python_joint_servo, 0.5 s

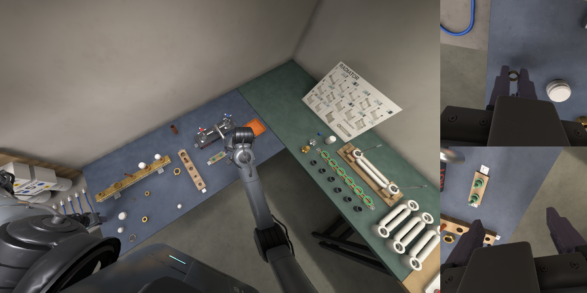R joints 19 -9 -37 84 17 -106 22, 461 33 231, 0 0 -100, 0 -100 0, 94. L joints 3 78 -120 83 26 -6 148, -97 581 39, 0 0 -100, 81 -58 0, 15. Torso joints 637. Base. Head 22 69. Camera 212 21 945, 34 14 -93, 37 -93 0
right.servo_j([0.338, -0.164, -0.653, 1.467, 0.296, -1.844, 0.382])
right.gripper.move(0.094)
left.servo_j([0.056, 1.358, -2.097, 1.441, 0.458, -0.101, 2.590])
left.gripper.move(0.015)
torso.move(0.637)
base.move(0.000, 0.000, 0.000)
head.move(0.382, 1.199)

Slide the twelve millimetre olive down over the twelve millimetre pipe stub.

left.servo_j([0.286, 1.672, -1.891, 1.811, 0.031, -0.144, 2.483])
left.gripper.move(0.000)
head.move(0.384, 1.199)
